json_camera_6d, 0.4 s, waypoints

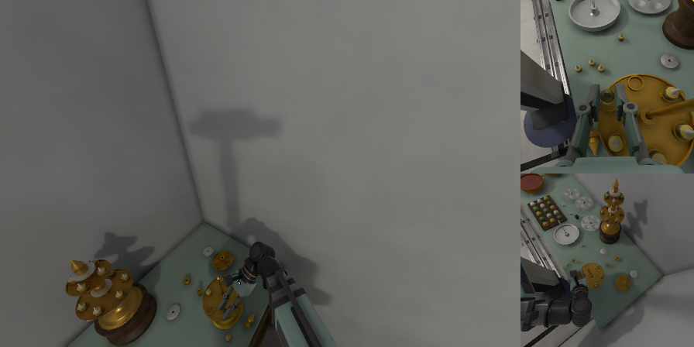R -123 474 608, -58 81 -8, -66 -41 62, 19. Base. Camera 909, 0 -83 -56
{"arm": {"position": [-0.123, 0.474, 0.608], "rotation": [-0.478, -0.409, -0.778, -0.664, -0.411, 0.624], "gripper": 0.019}, "base": [0.000, 0.000, 0.000]}

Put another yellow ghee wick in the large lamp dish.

{"arm": {"position": [-0.121, 0.475, 0.614], "rotation": [-0.488, -0.407, -0.772, -0.657, -0.412, 0.632], "gripper": 0.015}, "base": [0.000, 0.000, 0.000]}
